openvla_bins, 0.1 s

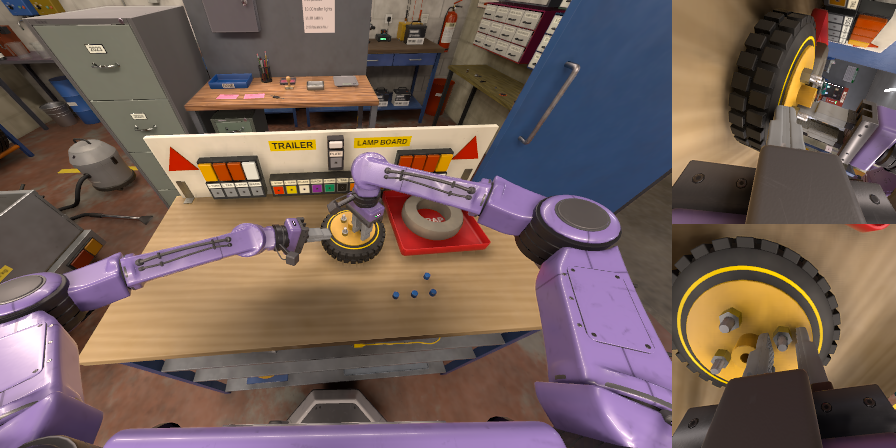R 73 22 649, 0 67 74, 59 60 -54, 27. L -30 29 650, 85 -4 53, 33 -73 -59, 0. Base. Head -1 48. Camera 569, 0 -67 -74

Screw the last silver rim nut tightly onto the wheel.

128 125 125 128 128 128 88 128 128 128 128 128 128 0 128 128 128 128 128
